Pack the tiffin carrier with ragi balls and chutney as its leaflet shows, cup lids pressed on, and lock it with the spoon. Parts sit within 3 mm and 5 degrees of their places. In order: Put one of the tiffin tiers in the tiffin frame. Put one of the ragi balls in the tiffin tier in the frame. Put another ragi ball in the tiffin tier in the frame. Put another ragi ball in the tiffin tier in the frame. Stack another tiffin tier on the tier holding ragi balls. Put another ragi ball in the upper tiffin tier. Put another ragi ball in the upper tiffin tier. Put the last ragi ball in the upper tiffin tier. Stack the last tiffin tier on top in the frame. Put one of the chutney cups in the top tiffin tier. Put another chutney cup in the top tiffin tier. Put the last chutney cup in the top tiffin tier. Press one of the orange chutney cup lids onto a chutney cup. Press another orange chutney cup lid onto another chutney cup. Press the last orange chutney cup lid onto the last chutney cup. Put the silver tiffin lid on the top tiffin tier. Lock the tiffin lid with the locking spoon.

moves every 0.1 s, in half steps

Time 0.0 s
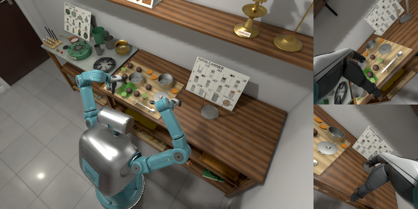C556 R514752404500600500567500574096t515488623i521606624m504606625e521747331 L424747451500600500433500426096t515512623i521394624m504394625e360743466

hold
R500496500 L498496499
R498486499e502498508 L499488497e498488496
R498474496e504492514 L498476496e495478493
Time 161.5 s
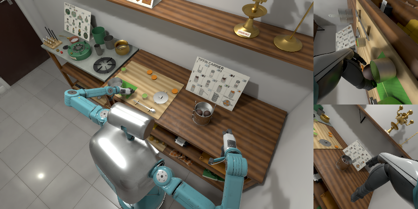C556 R571718331507597525525474593096t515488623i521606624m504606625e555733251 L427810495516567573402500521041t515492624i515415625m506457574e349741427

hold
L500500500
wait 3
Lt500497500i500502500
Lt500495500i500505500
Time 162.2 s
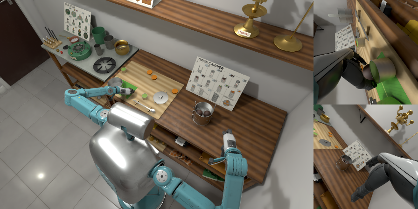C556 R571718331507597525525474593096t515488623i521606624m504606625e555733251 L427811495515567572402500521041t515492624i515415625m506457574e350740428

Lt500495500
Lt500496500i500505500
Lt500496500i500505500
Li500505500
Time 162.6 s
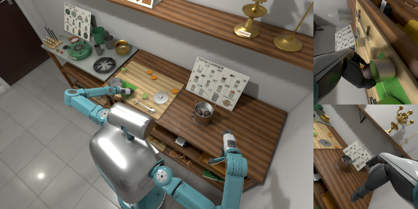C556 R571718331507597525525474593096t515488623i521606624m504606625e555733251 L427811495515567572402500521034t515488624i515420626m506457574e350740428

Lt500496500i500505500
Lt500496500i500505500
Lt500496500i500506500
Lt500495500i500506500
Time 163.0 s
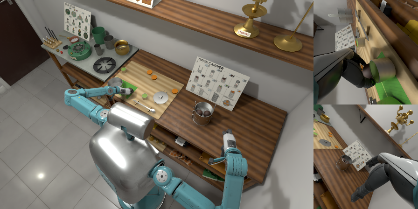C556 R571718331507597525525474593096t515488623i521606624m504606625e555733251 L427811495515567572402500521030t515486625i515426626m506457574e350740428

Li500507500
Li500507500
Lt500499500i500508500
Lt501497500i501505499m500500499
Lt501495500i501505499
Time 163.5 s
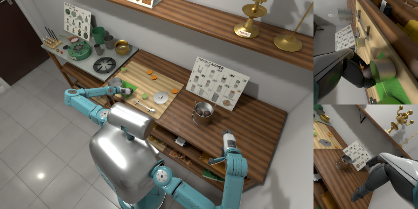C556 R571718331507597525525474593096t515488623i521606624m504606625e555733251 L427811495515567572402500521029t515487625i514428626m506457574e350740428

Li501505499m500500498
hold
hold
hold
L500470500
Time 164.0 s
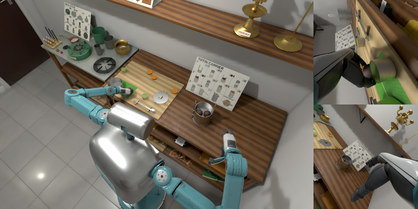C556 R571718331507597525525474593096t515488623i521606624m504606625e555733251 L427810495515567572402500521028t515486625i515428626m506457572e350740428

L501438498
L517424491e494460490
L537426484
L553448480
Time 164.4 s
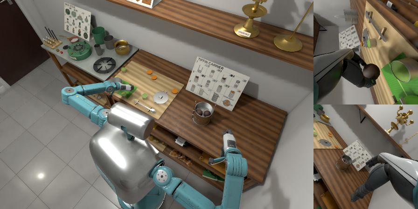C556 R571718331507597525525474593096t515488623i521606624m504606625e555733251 L431797494515567572402499521028t515486625i515429626m507457572e349733426

L560468477
L562478476
L574478471
L591476462
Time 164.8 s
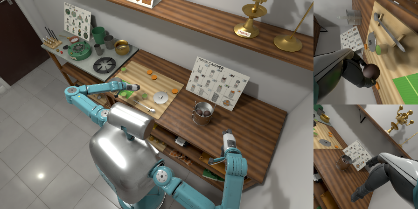C556 R571717331507597525525474593096t515488623i521606624m504606625e555733251 L447791487515567572402499521028t515486625i515429626m507457572e352737430

L600472458501502498500
L603472458
L603472458
L603472458
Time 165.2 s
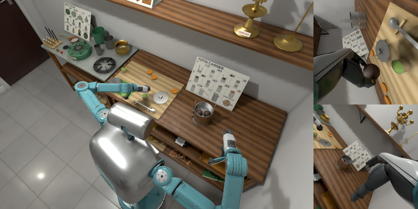C556 R571717331507597525525474593096t515488623i521606624m504606625e555733251 L468785478516567573402500522028t515486625i515429626m507457572e364741443

L603470458
L604472456
L603472458e613498552
L603472458
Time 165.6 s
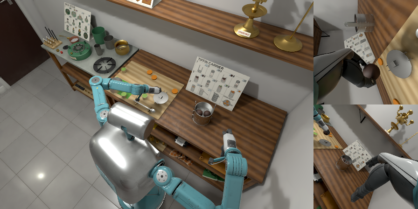C556 R571717331507597525525474593096t515488623i521606624m504606625e555733251 L490779470516567573402500522028t515486625i515429626m507457572e386742456

L603472458500502500500
L603474458
L603472458
L603470458e620484500
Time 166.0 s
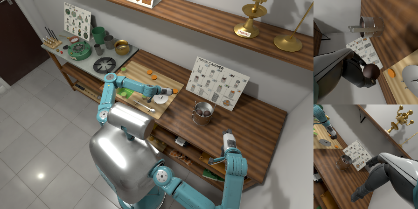C556 R571718331507597525525474593096t515488623i521606624m504606625e555733251 L512773460516567572403500522028t515486625i515429626m507457572e411741461

L603472458e616480491
L603472458
L601474457
L603472458
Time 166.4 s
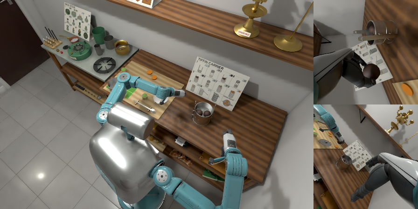C556 R571718331507597525525474593096t515488623i521606624m504606625e555732251 L534768452516567572403499522028t515486625i515429626m507457572e436738457

L603472458501502498500
L603470458e596478449
L602470459
L602470459
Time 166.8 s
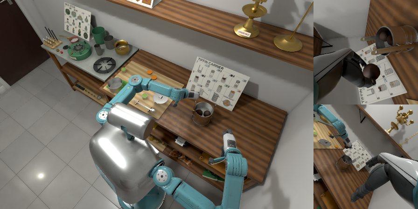C556 R571718331507597525525474593096t515488623i521606624m504606625e555732251 L555762443516567572403499523028t515486625i515429626m507457572e456734446

L603474458
L601482457e582482413
L579516467501502498500e562496429
L548558481e535524460
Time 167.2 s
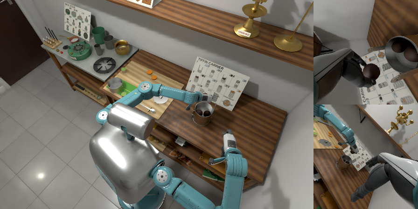C556 R571718331507597525526474593096t515488623i521606624m504606625e555732251 L573762434517567572403499523028t515486625i515429626m507457572e473731429

L521586496
L506590501
L502562501
hold
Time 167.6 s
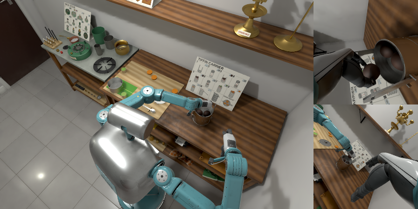C556 R571718331507597525525474593096t515488623i521606624m504606625e555733251 L575777434517567572403500523028t516486625i515429626m507457572e475740428

L499504502
hold
hold
hold
hold
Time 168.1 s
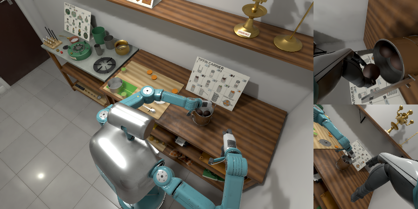C556 R571718331507597525525474593096t515488623i521606624m504606625e555733251 L575777434518567572403500523028t516486625i515429626m507457572e475740428

L499526497
L501554494499500502500
L501566494
L502560497
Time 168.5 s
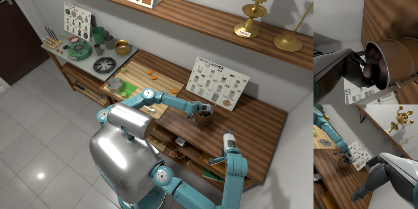C556 R571718331507597525526474593096t515488623i521606624m504606625e555733251 L575788434517567572403499523028t516486625i515429626m507457572e475745427

L500544500
L500526504
L500516504
L501512503
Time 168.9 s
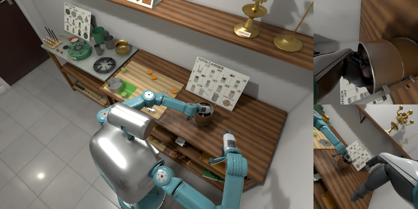C556 R571718331507597525525474593096t515488623i521606624m504606625e555733251 L575793434517567572403500523028t516486625i515429626m507457572e475749426

L502512501
L500512500
hold
L499502502
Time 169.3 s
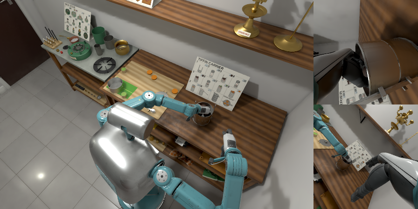C556 R571718331507597525525474593096t515488623i521606624m504606625e555733251 L575795434517567572403499523028t515486625i515429626m507457572e475751426

hold
hold
hold
Lt499496499i500503499
Lt500499499i500498499m500500501
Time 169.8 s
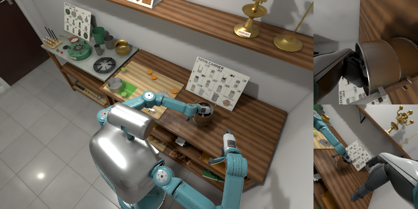C556 R571718331507597525525474593096t515488623i521606624m504606625e555733251 L575795434517567572403500523028t515486625i515428626m507457572e475751426

Lt500502499i500491499
Lt500502500i500490500m500499502
Lt500502500i501492500
hold
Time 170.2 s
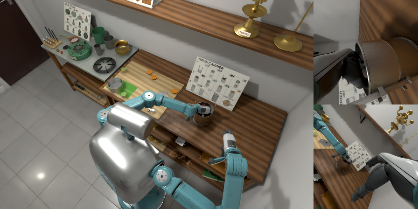C556 R571718331507597525525474593096t515488623i521606624m504606625e555733251 L575795434517567572403499523037t515488624i515418626m506456574e475751426

Li500499500
hold
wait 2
L500484500
L501466498
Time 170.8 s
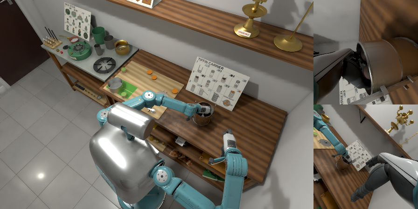C556 R571718331507597525525474593096t515488623i521606624m504606625e555733251 L575794434517567572403499524037t515489624i515417626m506456574e475750426

L499448497
L499440497
L497434501
L498438503
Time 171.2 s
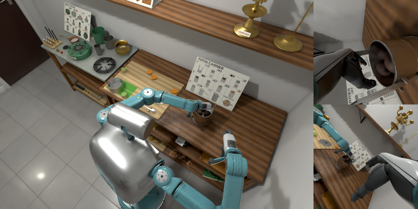C556 R571718331507597525525474593096t515488623i521606624m504606625e555733251 L575782434517567572403500524038t515489624i515417626m506456574e475744427

L499462502
L500486500
hold
hold
hold
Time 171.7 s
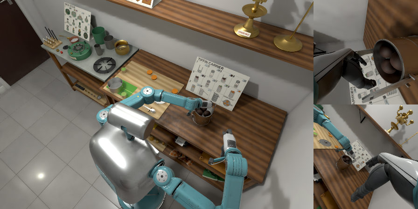C556 R571718331507597525525474593096t515488623i521606624m504606625e555733251 L575777434517567572403499524038t515489624i515417626m506456574e475742428

L500478500
L500456500
L500438500e501462498
L500432500e503458495
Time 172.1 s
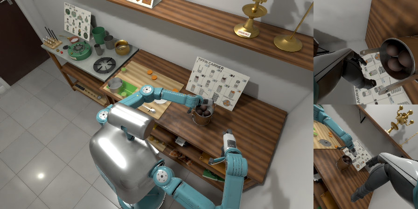C556 R571718331507597525525474593096t515488623i521606624m504606625e555733251 L575770434517567572403500524038t515489624i515417626m506456574e475737428

L500434500e501462494
L501448498
L500470500
L500490500
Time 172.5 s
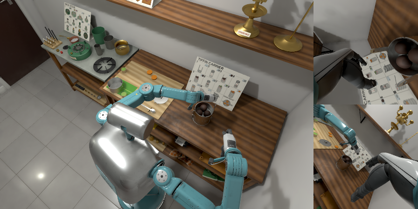C556 R571718331507597525525474593096t515488623i521606624m504606625e555732251 L575759434517567572403499524038t515489624i515417626m506456574e475731426

hold
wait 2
Lt500502500i501497500m499501504
Lt500509501i502489501m499499520
Lt500517500i504483500m498478542
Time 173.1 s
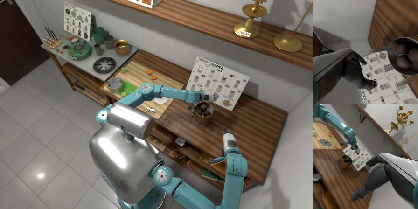C556 R571718331507597525525474593096t515488623i521606624m504606625e555732251 L575759434517567572403499524046t515494625i516410626m506457587e475731426

Lt500520499i505484499m498445545
Lt500515498i504487498m499446530
Lm500462509
Lm500481500
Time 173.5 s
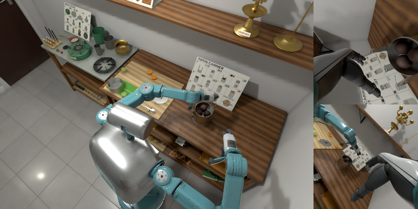C556 R571718331507597525525474593096t515488623i521606624m504606625e555732251 L575759434517567572403499524096t515512623i521395625m504402625e475731426

hold
L496500502t500498501i500503501m500504500
L470504513495498497500t500492502i500508501m500512500
L438510524489494496500t500489501i500511500
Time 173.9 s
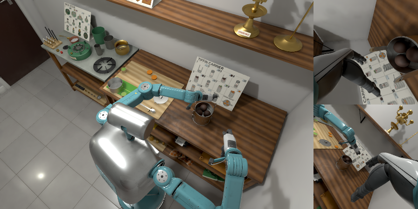C556 R571718331507596525525474593096t515488623i521606624m504606625e555732251 L571759436517569571403501522090t515508624i521402627m504404625e473732429

L411516534485490494500t500487501m500512500
L400518537482488494500i501504498m500512500e419514580
L395518539481488493500i501506499m500512500e407514578
L394518540481488493500t500497498i500512500m500512500
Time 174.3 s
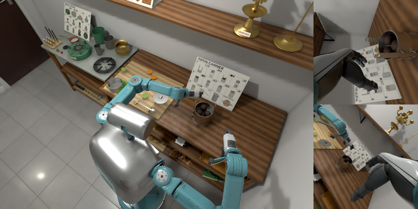C556 R571718331507596525525474593096t515488623i521606624m504606625e555733251 L553762442516575564402508516069t515497625i521409625m504417625e457735446

L394518540481488493500t500493499i500513500m500512500
L395518539480488495500t500490500i500512500m500512500
L395520539481488496500t500489500i500512500m500505500
L395520539482488494500t500489500i500511500m500505500
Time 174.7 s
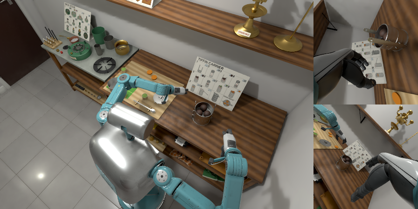C556 R571718331507596525525474593096t515488623i521606624m504606625e555733251 L528767451515583554401515505043t515486625i521427625m504430625e435740457

L394520540482490494500t500490500i500505500e382514524
L394518540482490494500t500489500i500504500e378508515
L395518539482490494500t500500499e378508504
L395520539482490494500t500499500e375508493
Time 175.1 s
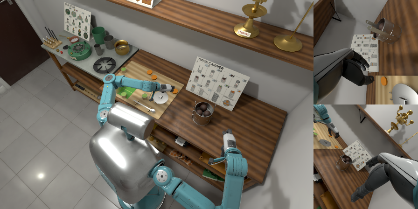C556 R571717331507596525525474593096t515488623i521606624m504606625e555733251 L509770458516588546402519497030t515477625i521432625m504432625e410743461

L395518539485490494500t500499500e372502482
L395520539485490494500t500497500
L396518540485490494500t500498500
L396520540487490495500t500498500i500501500
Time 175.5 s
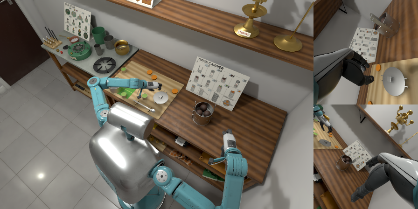C556 R571718331507596525525474593096t515488623i521606624m504606625e555732251 L487774466517591537404523488029t515476624i521433625m504433625e383743455

L396520540487490495500
L396518537487492495500
L396518537489492496500t500499500i500499500
L395520539490492494500t500499500i500499500
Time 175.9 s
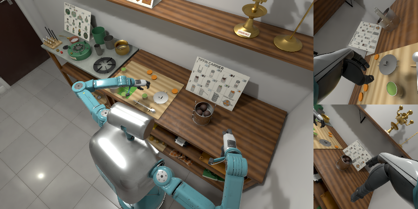C556 R571718331507597525525474593096t515488623i521606624m504606625e555732251 L462779475519594529406526479027t515475624i521433625m504433625e362738442

L395520539490492494500e433480429
L395520539490492494500e443482430
L397518538491492495500e458484441
L397520538491494495500e463492444
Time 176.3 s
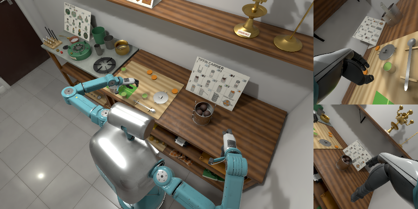C556 R571717331507597525525474593096t515488623i521606624m504606625e555733251 L441783483522594524408529472027t515474624i521433625m504433625e350734427

L396518537492494493500e469506450
L393522538494494494500
L395518539494494494500
L396520537493494496500
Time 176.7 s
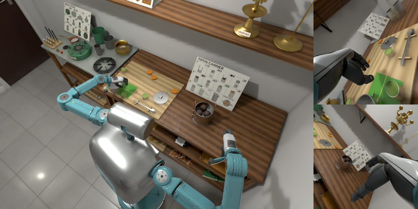C556 R571717331507597525525474593096t515488623i521606624m504606625e555732251 L418787491526594521412532466027t515474624i521433625m504433625e344737418

L396520537493494496500
L397520538494494494500
L396520537494494494500
L398520536495494497500
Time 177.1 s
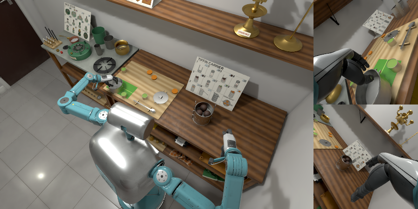C556 R571718331507597525525474593096t515488623i521606624m504606625e555732251 L396791498529594518414534461027t515474624i521433625m504433625e343743415

L407518534495494497500
L423514529496496495500
L453508517
L483504506
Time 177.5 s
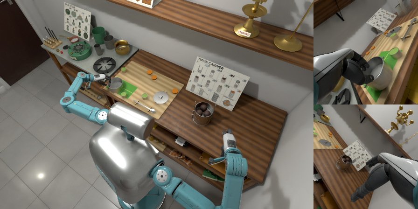C556 R571717331507597525525474593096t515488623i521606624m504606625e555732251 L383794503531594516416535458027t515474624i521433625m504433625e345746419

L497500501499498502500
hold
hold
hold
hold
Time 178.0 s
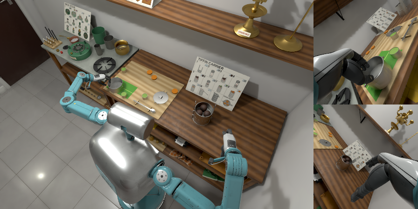C556 R571718331507597525525474593096t515488623i521606624m504606625e555732251 L383794503531594516416534457027t515474624i521433625m504433625e345746419

L500520500
L499538502e502518504
Re502502504 L499548502e506528506
L499548502e507524504
